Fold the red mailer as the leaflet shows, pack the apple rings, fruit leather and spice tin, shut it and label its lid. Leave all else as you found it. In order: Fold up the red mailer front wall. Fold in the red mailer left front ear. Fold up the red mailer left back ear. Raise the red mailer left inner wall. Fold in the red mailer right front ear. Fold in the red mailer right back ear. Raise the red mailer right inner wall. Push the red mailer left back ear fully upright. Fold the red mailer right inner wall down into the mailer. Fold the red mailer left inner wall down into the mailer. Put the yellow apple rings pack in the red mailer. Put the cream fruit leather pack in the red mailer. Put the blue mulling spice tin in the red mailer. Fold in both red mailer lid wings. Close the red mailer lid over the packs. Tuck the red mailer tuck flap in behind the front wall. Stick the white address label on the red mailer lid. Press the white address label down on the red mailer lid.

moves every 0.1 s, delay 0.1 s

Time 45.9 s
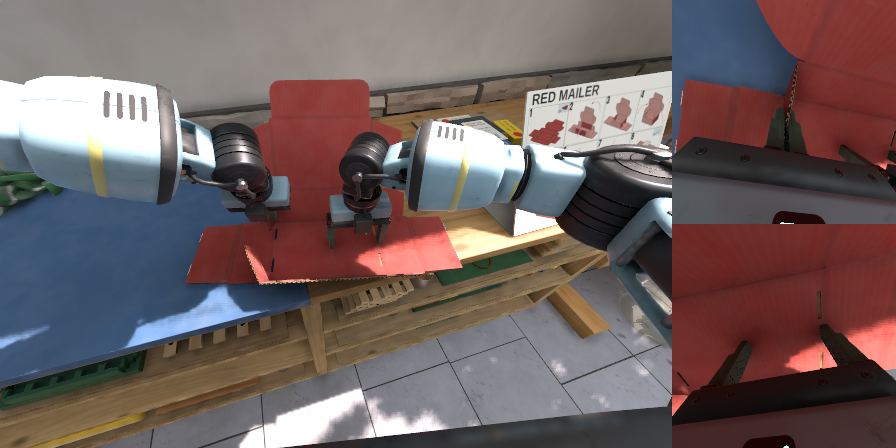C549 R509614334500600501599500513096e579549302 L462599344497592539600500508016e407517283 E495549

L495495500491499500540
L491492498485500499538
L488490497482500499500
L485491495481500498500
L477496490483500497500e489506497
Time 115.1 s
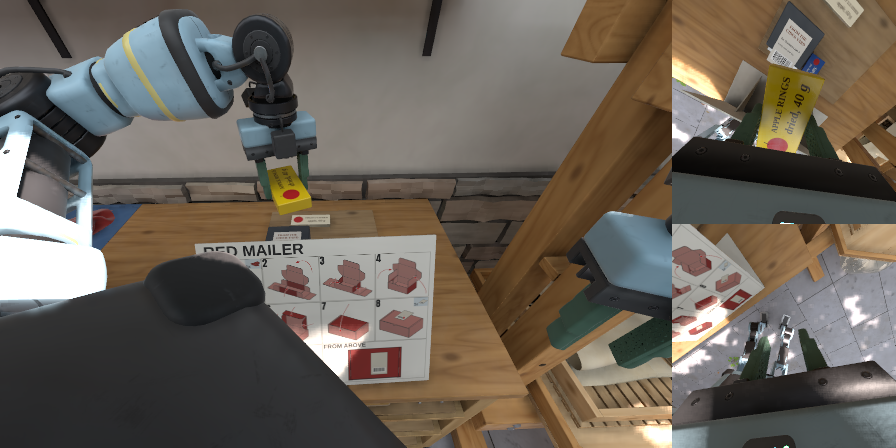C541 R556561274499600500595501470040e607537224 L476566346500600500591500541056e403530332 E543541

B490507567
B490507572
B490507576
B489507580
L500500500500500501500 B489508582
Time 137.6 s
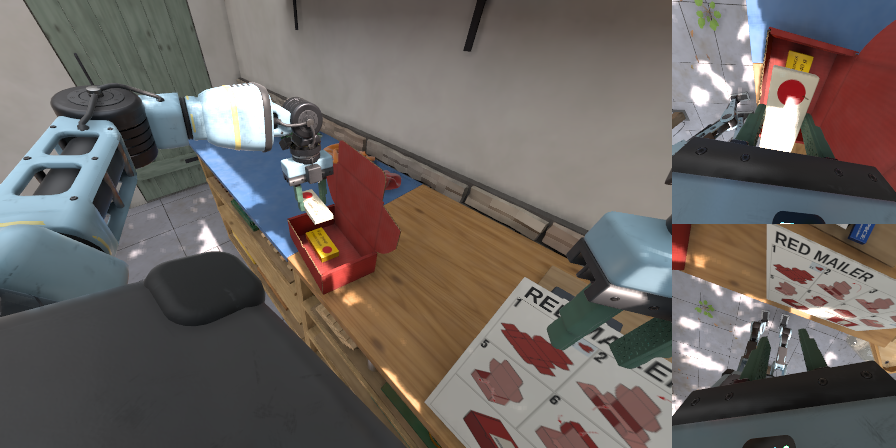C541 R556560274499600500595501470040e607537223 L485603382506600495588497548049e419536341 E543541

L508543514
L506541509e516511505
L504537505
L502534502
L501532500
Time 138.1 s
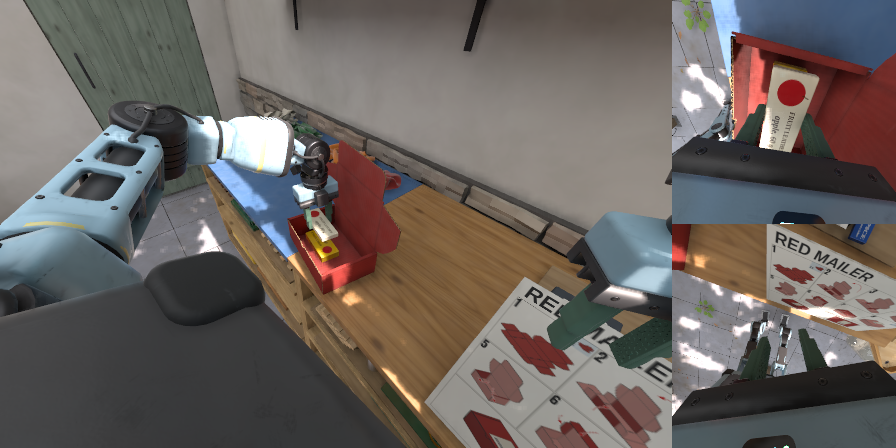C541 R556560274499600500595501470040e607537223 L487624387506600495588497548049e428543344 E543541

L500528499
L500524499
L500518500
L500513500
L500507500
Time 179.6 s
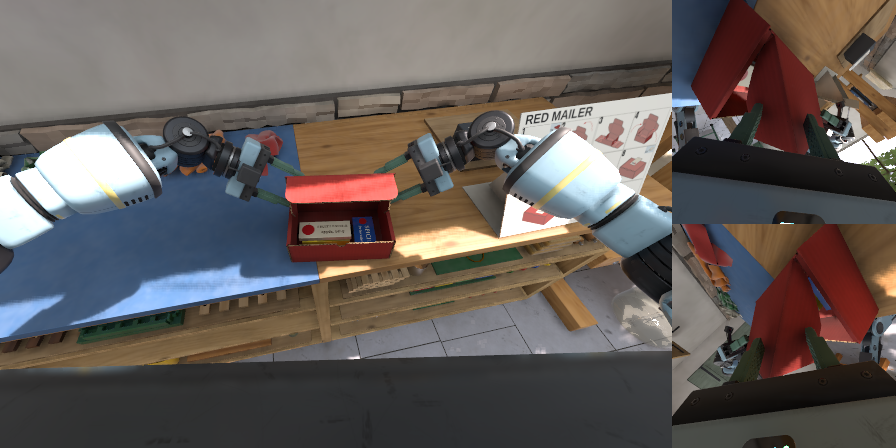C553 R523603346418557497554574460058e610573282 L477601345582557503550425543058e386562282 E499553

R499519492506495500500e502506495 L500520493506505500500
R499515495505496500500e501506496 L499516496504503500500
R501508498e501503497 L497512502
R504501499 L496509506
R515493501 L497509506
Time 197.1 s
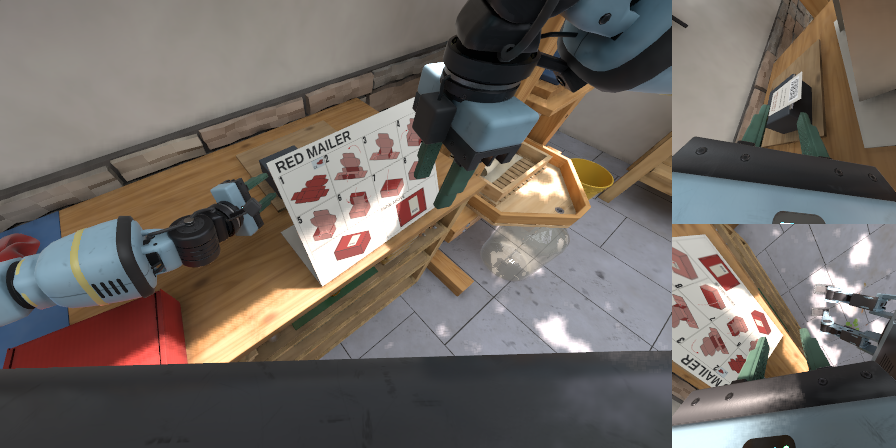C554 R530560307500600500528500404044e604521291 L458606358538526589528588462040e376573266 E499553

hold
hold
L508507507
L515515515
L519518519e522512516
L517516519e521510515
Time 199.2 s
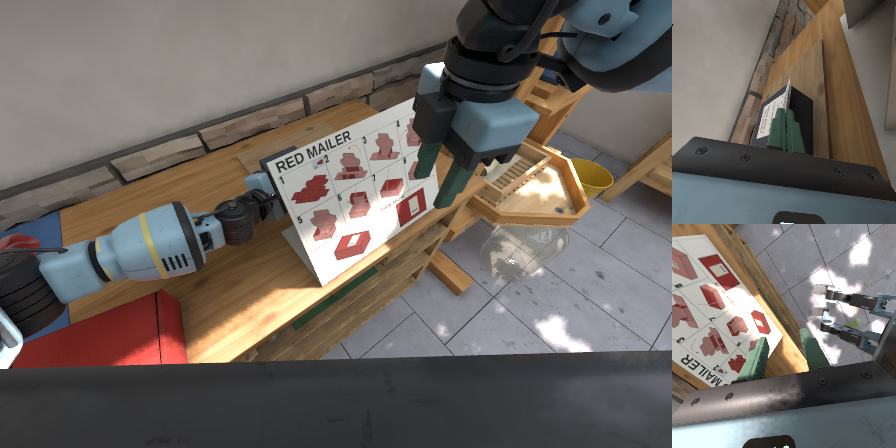C553 R530560307500600500528500404044e604522291 L469613374538525589528589463000e391580277 E499553

hold
L498494500502500502500
L496485500505500504500
L492474500507500505500
L488473498507500505500
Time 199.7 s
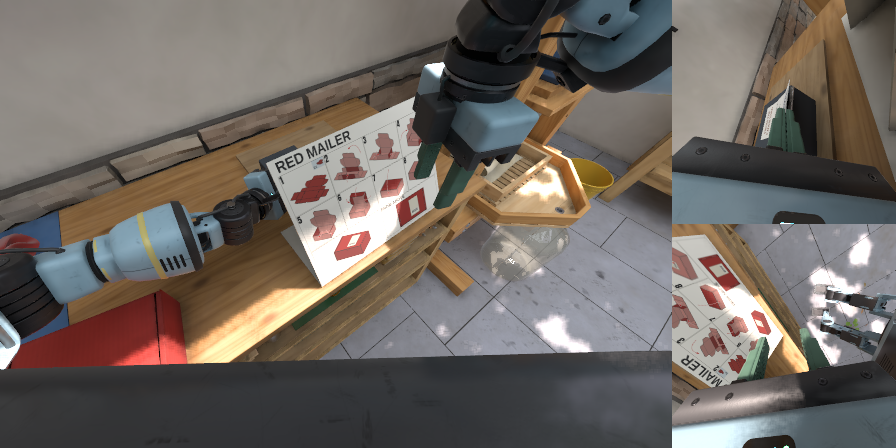C554 R530560307500600500528500404044e604521291 L467608374537521591524592469000e389578277 E499553

L484470496504500504500e482480496
L478469492501500501500e476474493
L470472486496500497500
L463478479490500493500
L459478477488500491500
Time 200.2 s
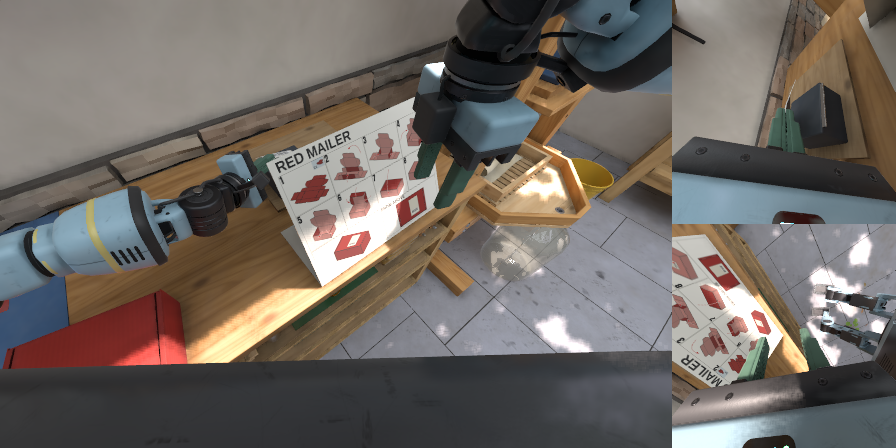C554 R530560307500600500528500404044e604521291 L456594368536522591524592468000e375565270 E499553

L462480478489500491500
L476488486493500494500
hold
hold
hold
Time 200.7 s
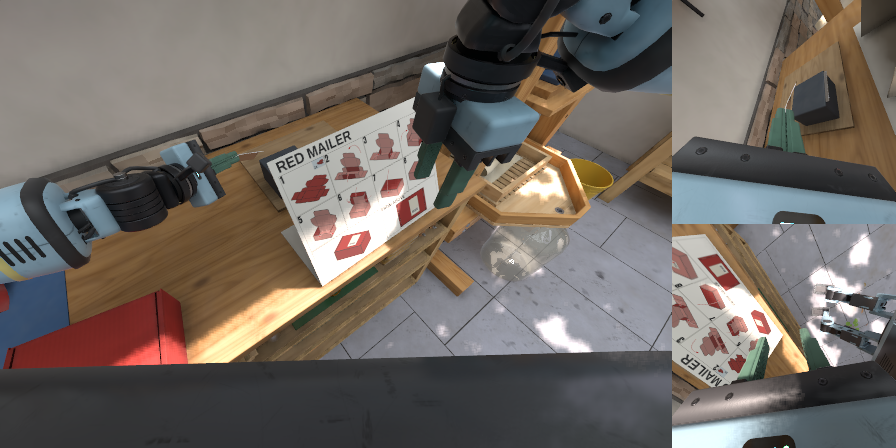C554 R530560307500600500528500404044e604521291 L443587361539529587533584457000e367557262 E499553

hold
hold
L499500500
L499500500
hold
hold
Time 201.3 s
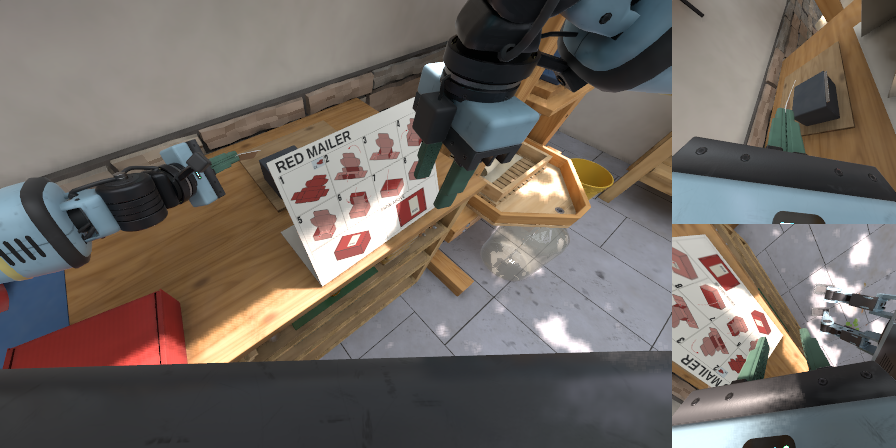C554 R530560307500600500528500404044e604521291 L443587361539529587533584457000e367557261 E499553

B499501500
B496504501
B493508503
B489513505
B485517506
B482521507
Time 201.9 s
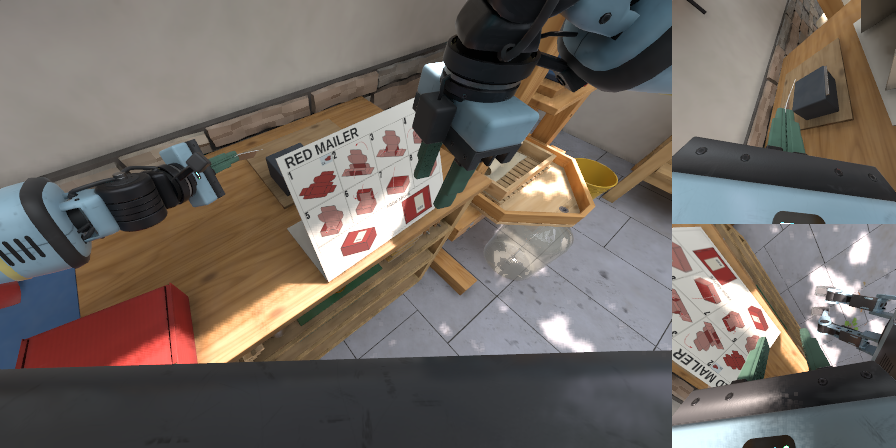C554 R530560307500600500528500404044e604521291 L443587361539529587533584457000e366557261 E499553

B479524508
B476527510
B474530511
B471532512
B469535512
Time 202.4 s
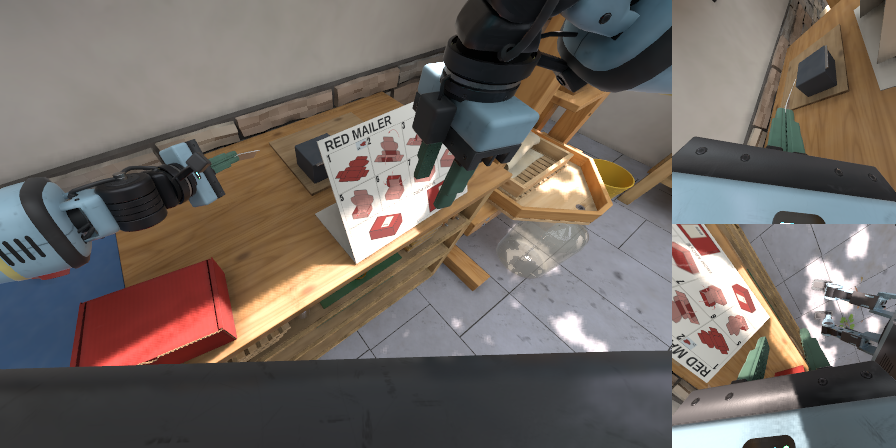C554 R530560307500600500528500404044e604521291 L443587361539529587533584457000e367557261 E499553

B468536513
B467538513
B466538513
B466538513
B466538514
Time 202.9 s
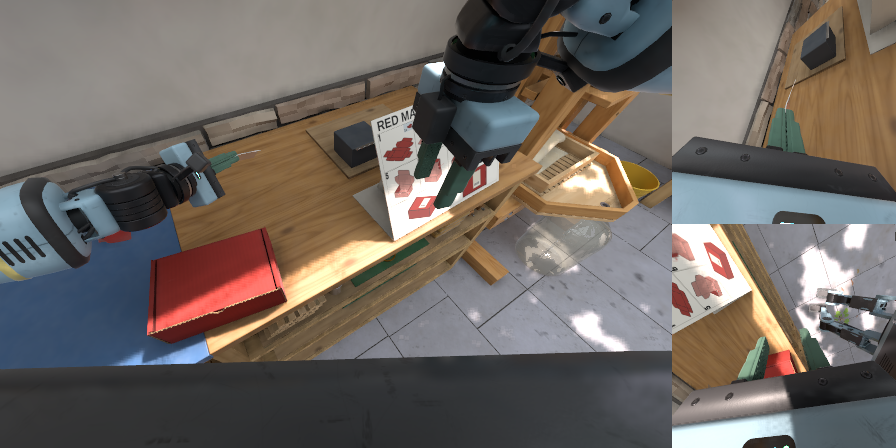C554 R530560307500600500528500404044e604521291 L443587361539529587533584457000e367557261 E499553

B467537513
B469536513
B470534512
B472532511
B474530510
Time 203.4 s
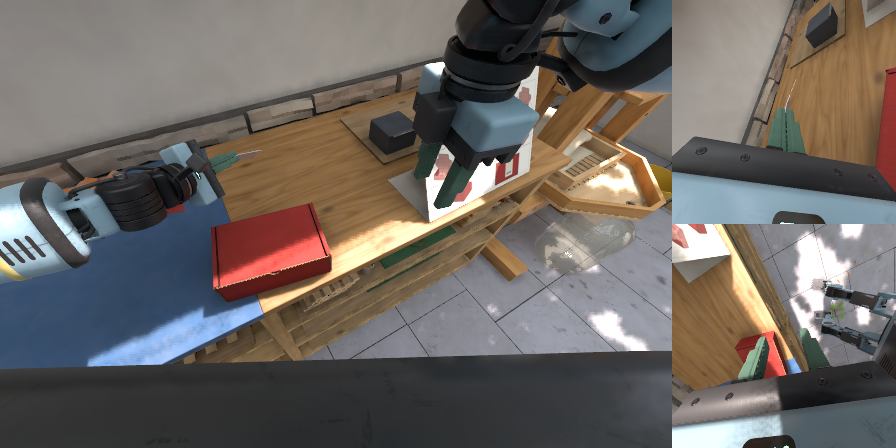C554 R530560307500600500528500404044e604521291 L443587361539529587533584457000e367557261 E499553

B476527510
B479523509
B483519507
B487516505
B490512504
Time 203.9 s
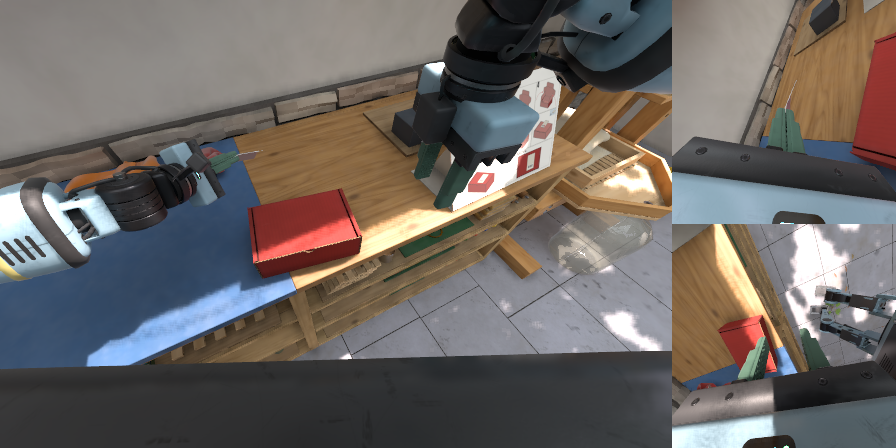C553 R530560307500600500528500404044e604521291 L443587361539529587533584457000e367557262 E499553

B493507503
hold
hold
hold
hold
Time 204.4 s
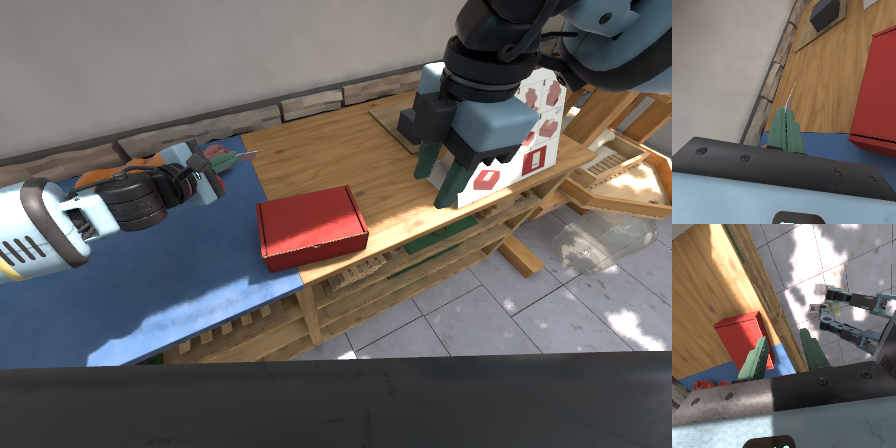C554 R530560307500600500528500404044e604521291 L443587361539529587533584457000e366557261 E499553

hold
hold
hold
hold
hold
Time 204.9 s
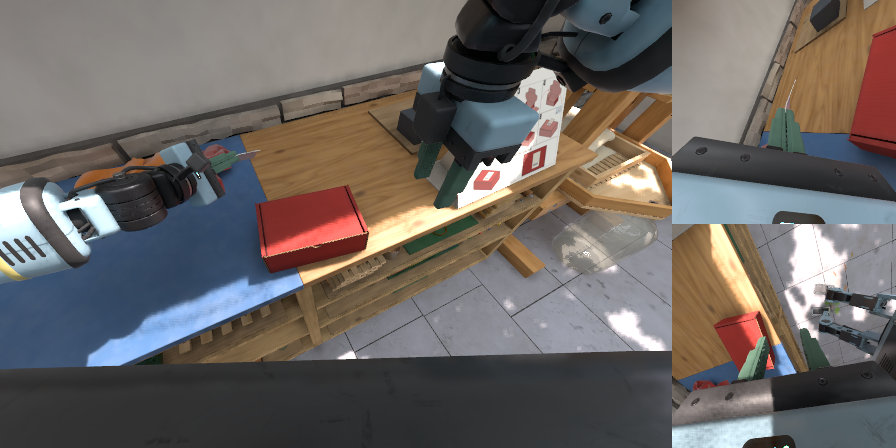C554 R530560307500600500528500404044e604521291 L443587361539529587533584457000e367557261 E499553

hold
R493514516 L513501493499503500500
R486529531 L526502486499507499500
R483537538 L532503483499508499500
R483536539 L532503483498508499500
R483535538 L532503482498509499500
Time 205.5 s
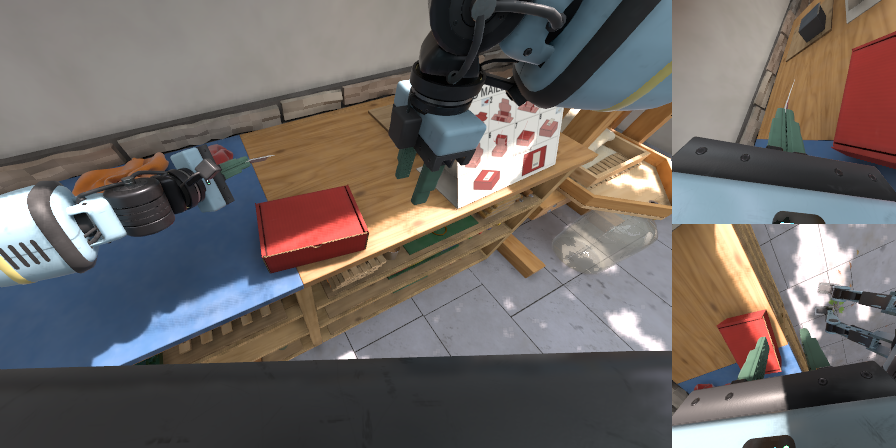C554 R524572319500600500528499404044e596529297 L453588355547530583530583453000e368558264 E499553

R484535538 L531502483499509499500
R483535538 L531503483499508500500
R483535539 L531503483498508500500
R483535539 L532502483498509499500e509499512
R484535538 L531502483499509499500e509499512
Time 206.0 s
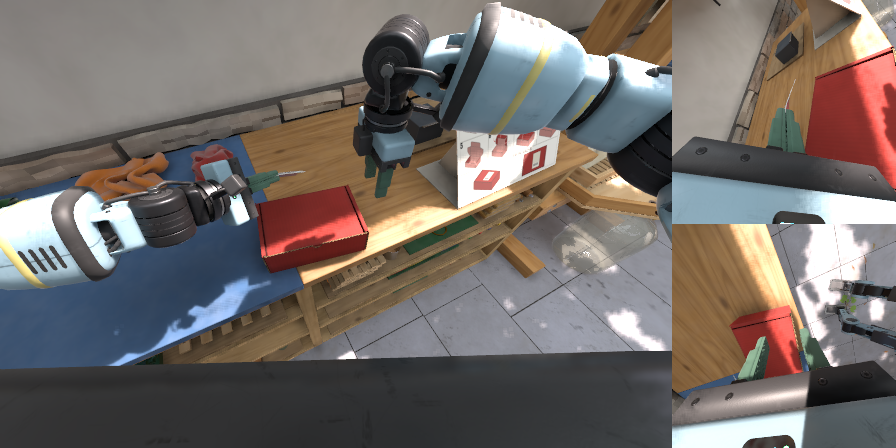C554 R515590340500600499528499404044e581539303 L470590346559532574523581446000e372559269 E499553

R483535538 L531502482499508499500
R484533536 L529502483498508499500
R490521522 L518502490
hold
R500500502 L500500499
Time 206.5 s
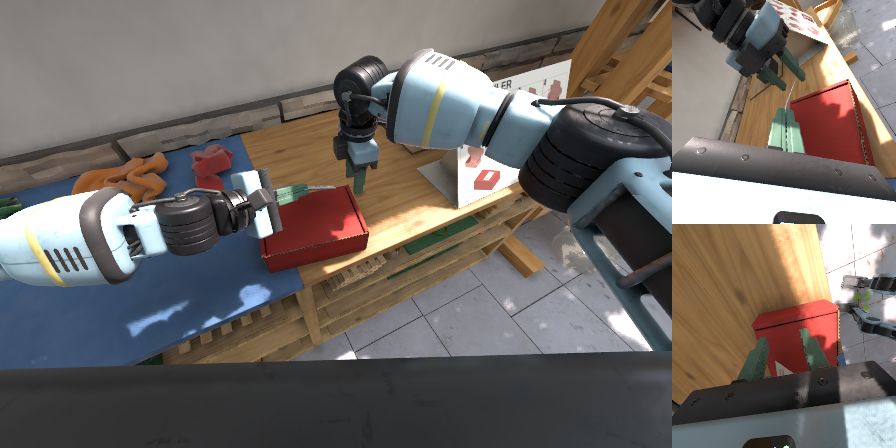C554 R508605355500600499528499404044e567546304 L483591339568533565517580442000e377559273 E499553

hold
hold
hold
hold
hold
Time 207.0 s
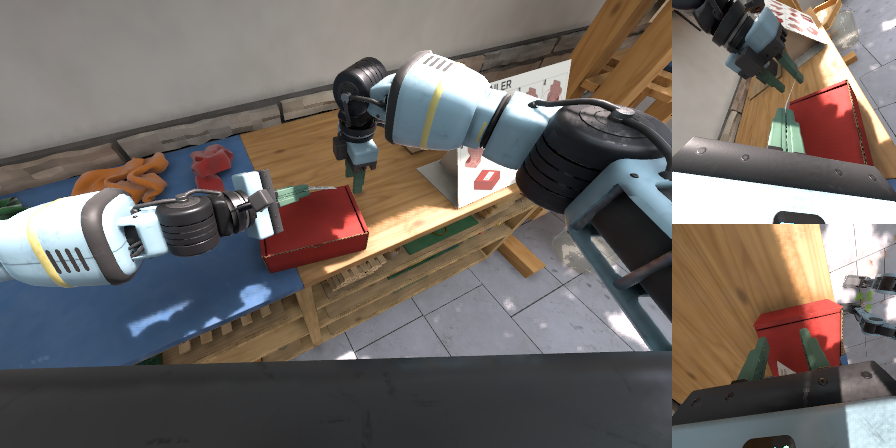C554 R508605355500600500528500404044e567546305 L483591339568533565517580442000e376559273 E499553

L501500501
hold
hold
hold
R500499500500500500460 L498510501500501500500
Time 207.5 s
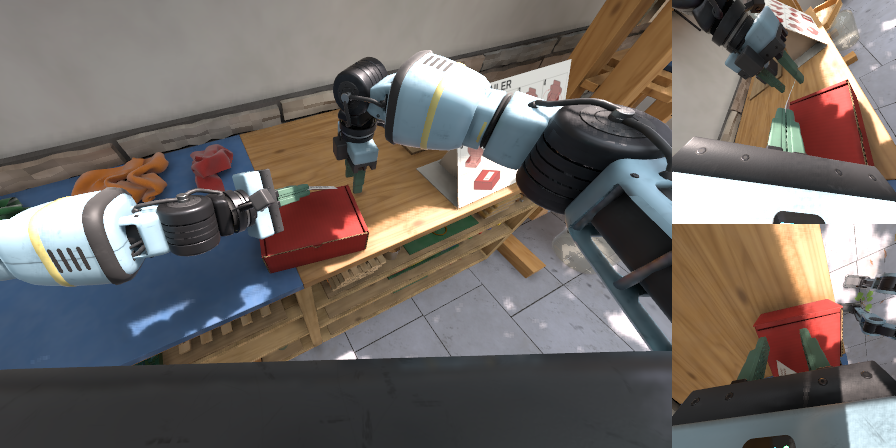C554 R508605355500600500528500404044e567546305 L483591339568533565517580442000e377559273 E499553

R500499500500500500460 L497520502500502499500
R499500500500500500466 L498524500
L500522496501501499500
L502521491
R499501499 L503519489
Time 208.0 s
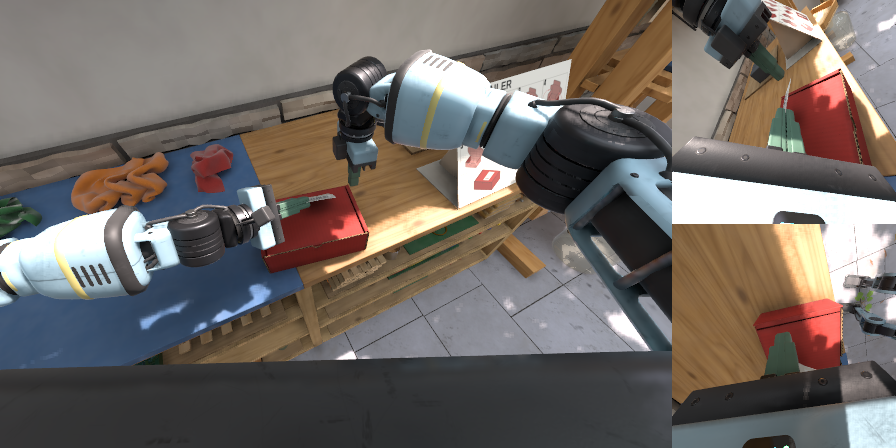C554 R508605355500600500528500404000e567545305 L483602338570531564517580442000e377569270 E499553

R488506494 L503518488499500499500
R477511488 L503518489498500499500
R470513485 L502518492497500499500
R470513484 L502517494496500499500
R470514484 L501513496496500499500
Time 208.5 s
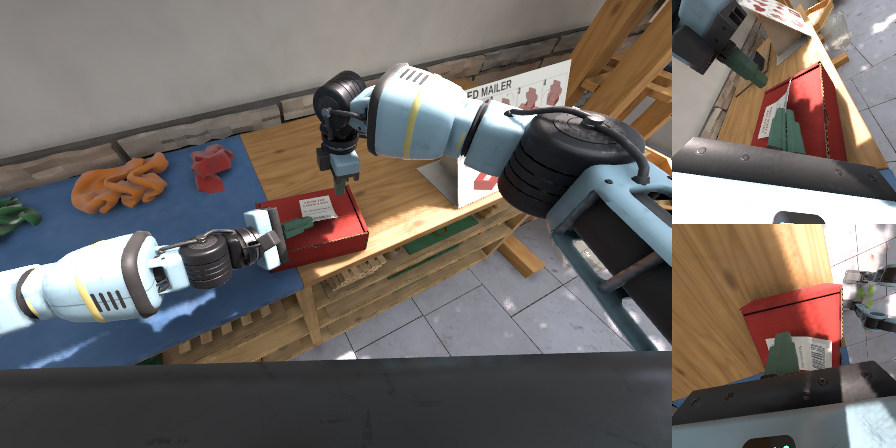C554 R497610349500600500528500404000e560548305 L484611333571533563518577439000e378576267 E499553

R472513485 L501509497497500499500
R482508491
R493503497
hold
hold
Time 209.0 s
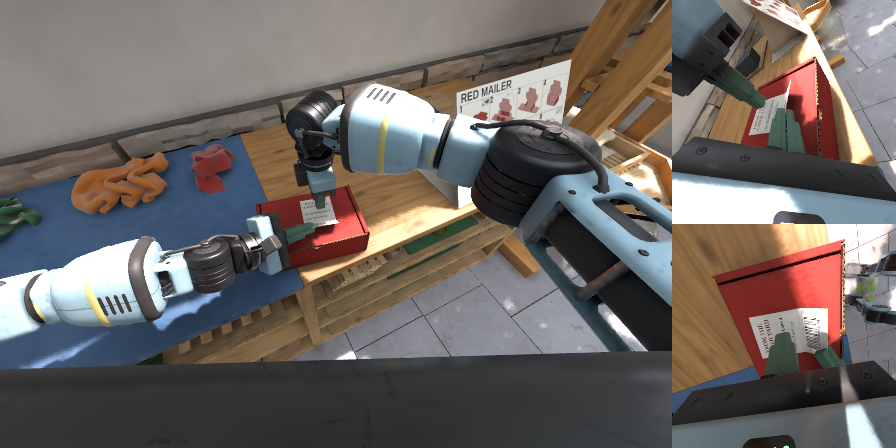C554 R489613345500600500528500404000e554550304 L485614333571534562519576437000e378577266 E499553

R498510498
R495519496
R496520497
R498513500
R500507500
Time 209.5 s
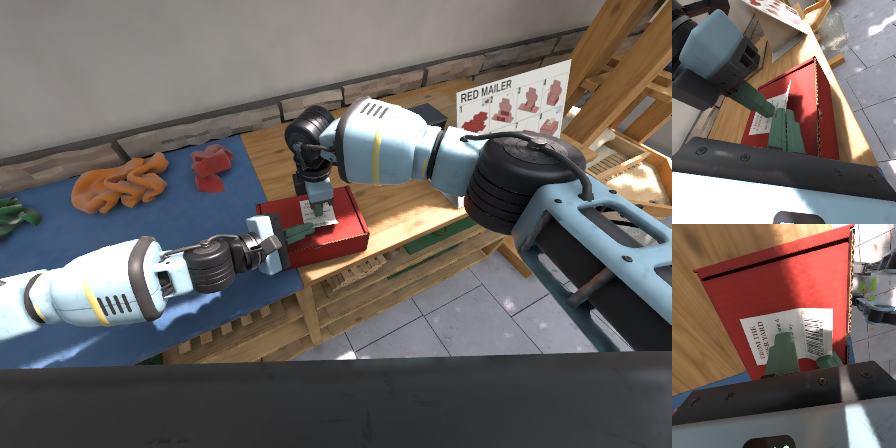C554 R488620345500600500528500404000e552554304 L485614333571534562519575437000e378577267 E499553

hold
hold
L500498500500500500512
L500496499
L499495494
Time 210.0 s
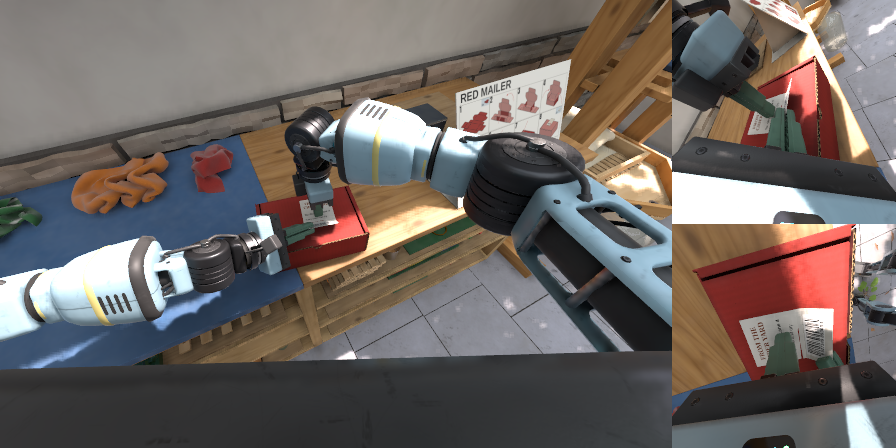C554 R487620344500600500528500404000e552554304 L484614333570535562519575437012e378577267 E499553

L496494487
L487495481
L480494477
L469491478e474483472
L460488482e470475467
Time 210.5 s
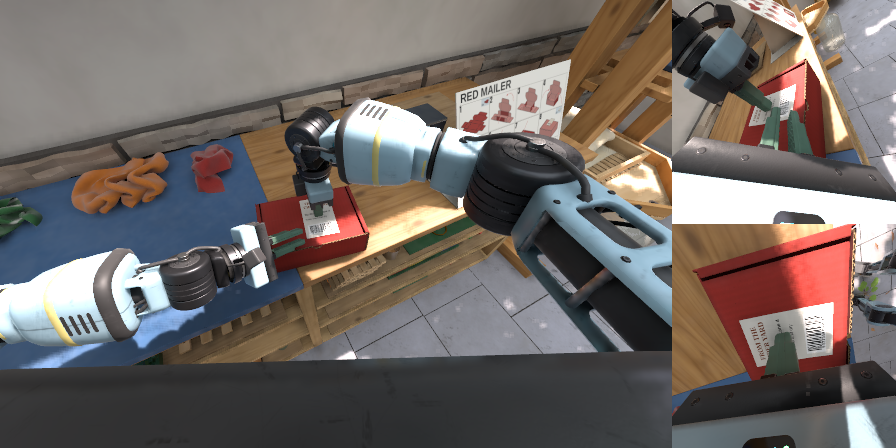C553 R487620345500600501528501404000e552554304 L476610323571534562519575437012e369573258 E499553

L453486488
L454486493
L471490497
L489496500
hold
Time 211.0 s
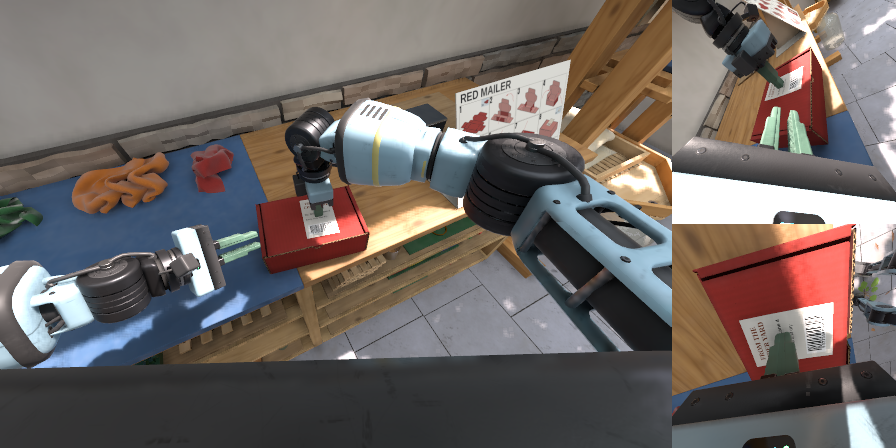C553 R488620345500600501528501404000e553554304 L459604318571534562519575437012e359562244 E499553

hold
hold
hold
R500498500499500500540 L486487502500500500540
R500491499499500500540 L474476503500500500540
R498490499500500500540 L474476502500500500540
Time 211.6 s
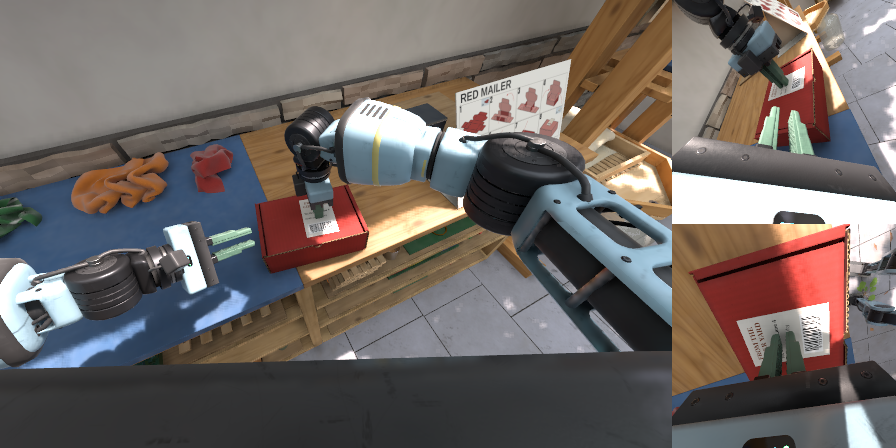C554 R488618344500600500528500404022e553553303 L453599319571534562519576437029e357556240 E499553

R497495498500500500540 L483484501500500500540
R496500497500500500528 L487488501500500500526
R497500498 L488489501
R497500497 L488489501
R496500497 L488490501
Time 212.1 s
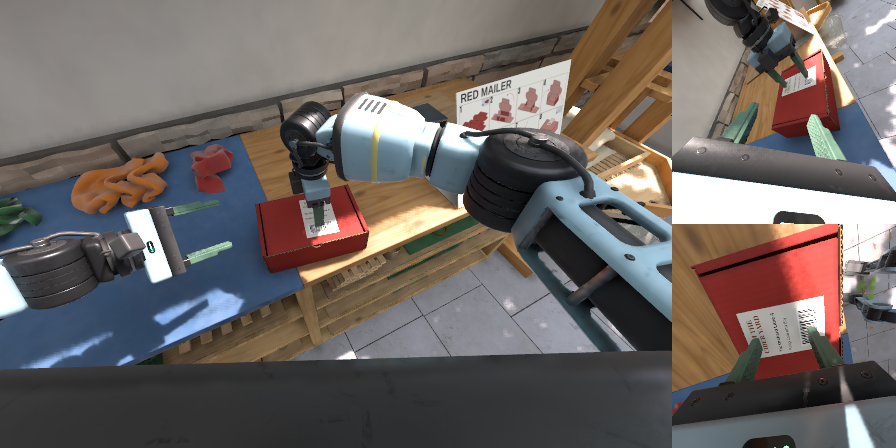C554 R486617343500600500528500404064e552552304 L445591319571534562519576437069e355547235 E499553

R496500497 L489491501
R496500497 L490491501
R496500497 L491492502
R496503497 L492493501
R498509498499500499500
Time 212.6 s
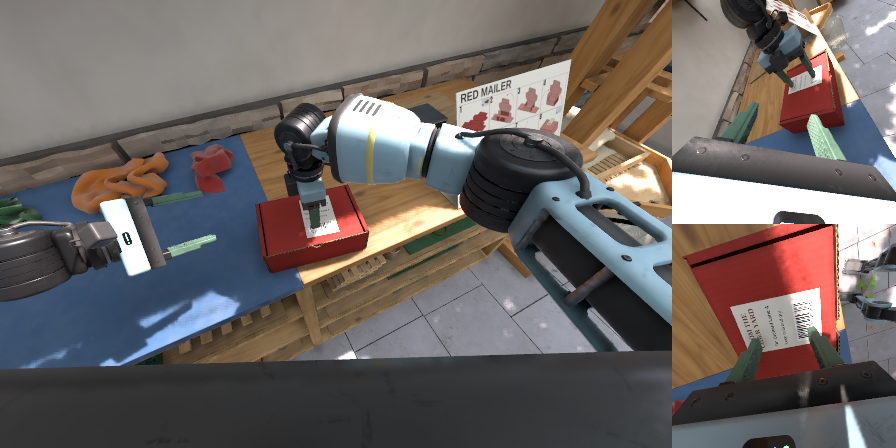C554 R484617341500600500528500404064e551552303 L440587320571534562519576437069e354540232 E499553

R499512499498500499500 L499499500
R499510500498500500500
R500507500
R500507500503500501500
R500506500504500501500e509497501
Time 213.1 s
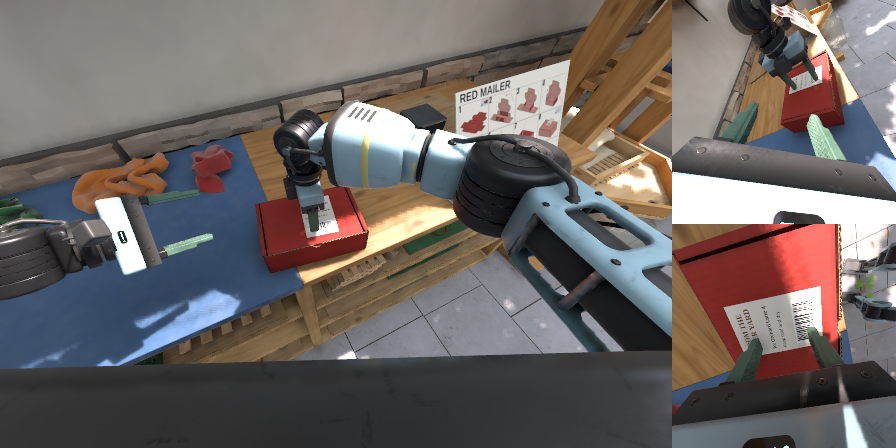C553 R483620342499600503528503404064e550554303 L440587320571534562519576437069e354540232 E499553

R500501500
R503496500498500500500
R510492503497500499500
R518492505
R522500506
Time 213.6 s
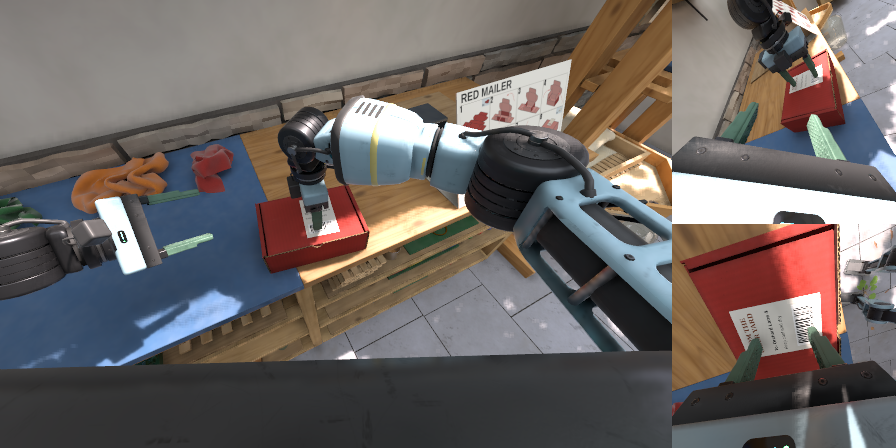C554 R487617342500600500528500404064e554551304 L440587320571534562519576437069e354540232 E499553

R519506505
R511510503502500501500
R503509501
R500506500497500499500
R500506500494500498500
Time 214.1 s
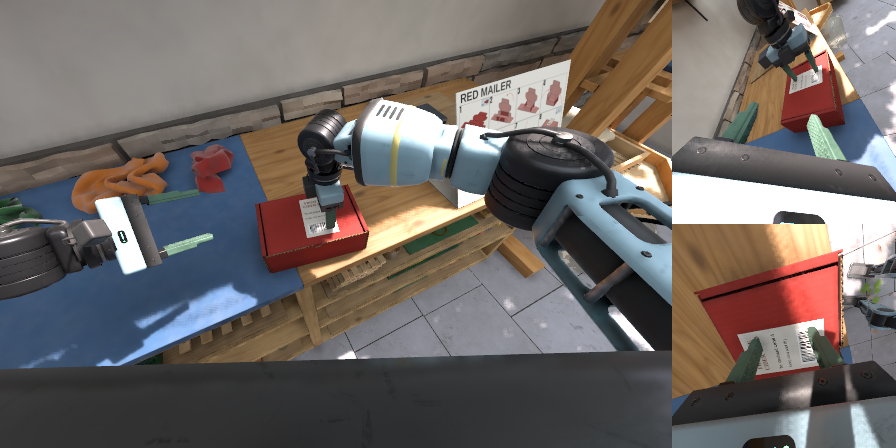C553 R492620344499600501528501404064e558553305 L440587320571534562519576437069e354540232 E499553

R500506500495500498500
hold
hold
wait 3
L500501502
hold
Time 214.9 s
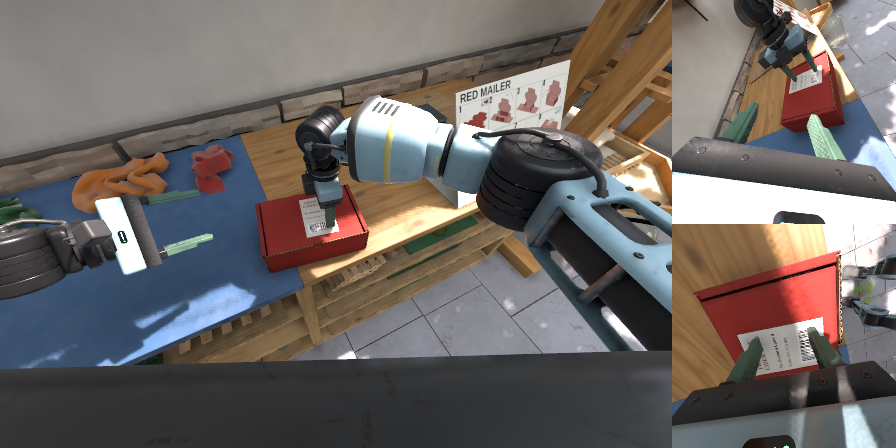C553 R492619344501600498528498404064e556553304 L440587320571534562519576437069e354540232 E499553

hold
hold
R500500499499500500516
R501491499
R504475500500500500500
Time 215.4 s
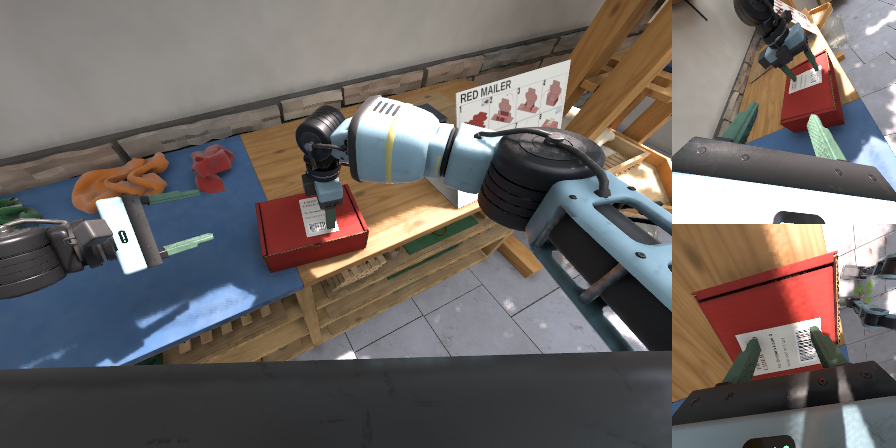C554 R493618344500600498528498404080e558552304 L440587320571534562519575437069e354540232 E499553

R509464500502500500500
R523466501 L500499499
R537473502
R544478503
R545479503
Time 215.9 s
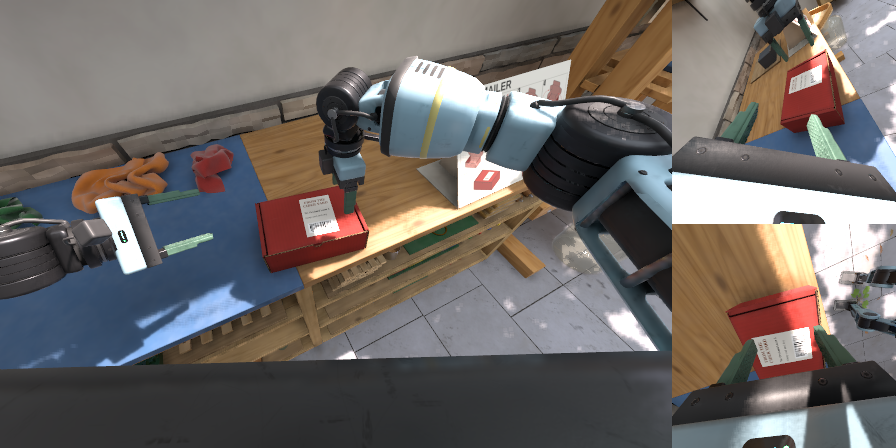C554 R507602345500600500528500404080e573543304 L440587320571534562519576437069e354540232 E499553

R545480503
R545480503
R545480503
R542481502
R527488501
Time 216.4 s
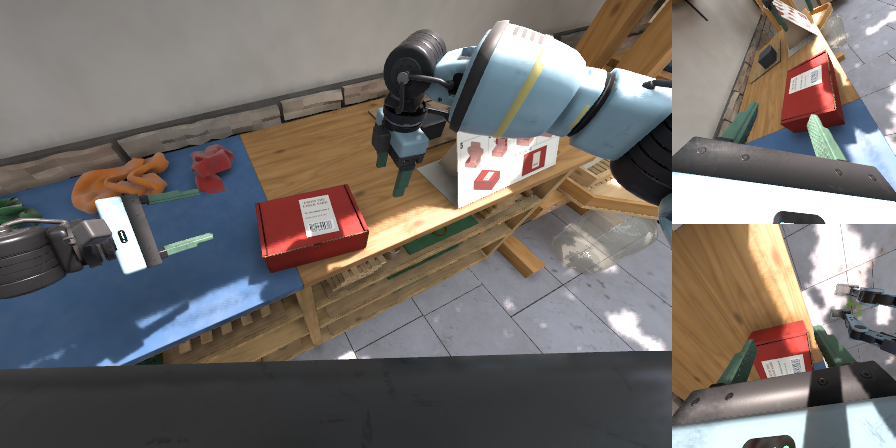C554 R531591346500600500528500404080e592538299 L440587320571534562519576437069e354540232 E499553

hold
hold
R499501500500500500500
hold
hold
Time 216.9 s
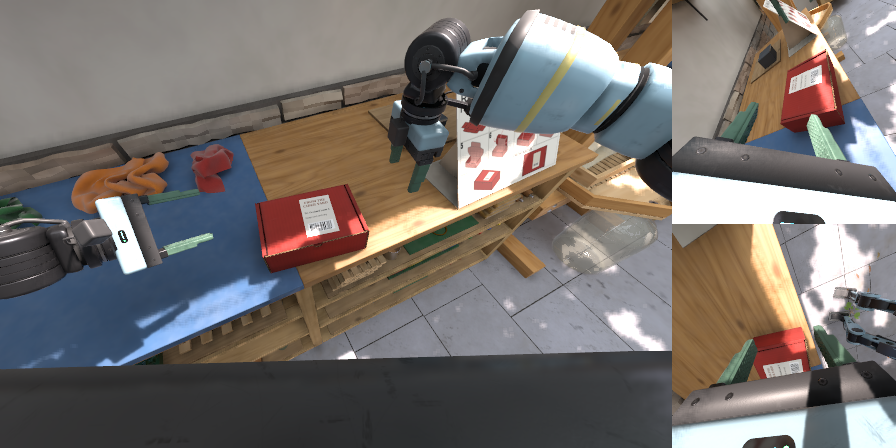C554 R533590346500600500528500404080e594538299 L440587320571534562519575437069e354540232 E499553

hold
hold
hold
hold
hold
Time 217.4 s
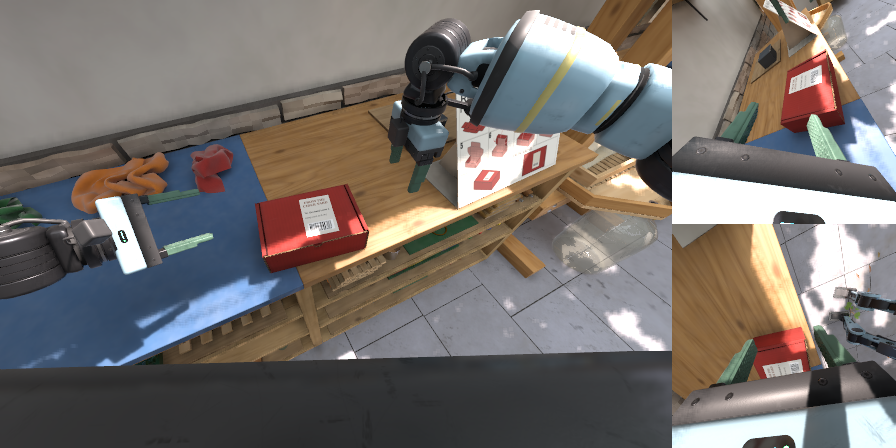C554 R533590346500600500528500404080e594538299 L440587320571534562519576437069e354540232 E499553

hold
hold
hold
hold
hold
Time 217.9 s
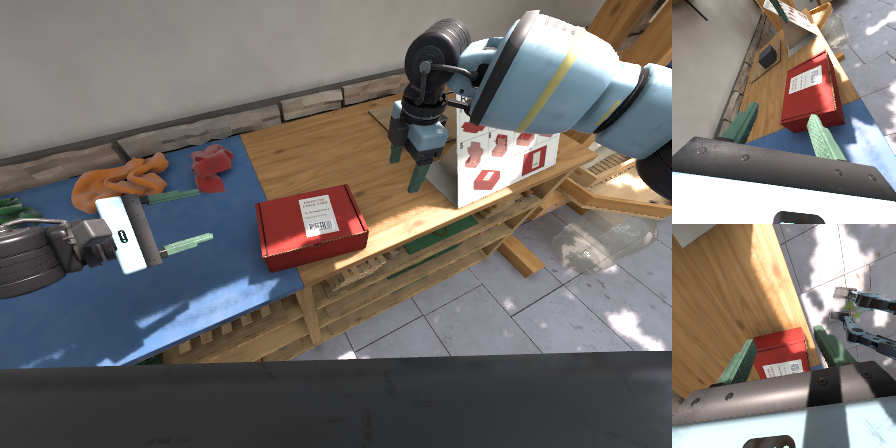C554 R533590346500600500528500404080e594538299 L440587320571534562519576437069e354540232 E499553

done
